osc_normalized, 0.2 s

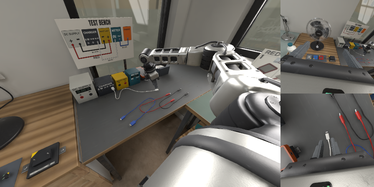R 443 -451 52, -13 -32 -94, -92 39 0, 25. L 209 368 437, 92 -26 -29, -27 -96 2, 110. Base. Head -39 41. Camera 106 -53 422, 59 -47 -66, -63 -78 0

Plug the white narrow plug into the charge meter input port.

[0.001, -0.005, -0.015, 0.000, 0.000, 0.000, 0.55, 0.000, 0.000, 0.000, 0.000, 0.000, 0.000, -1.00, 0.000, 0.000, 0.000, 0.000, 0.000]
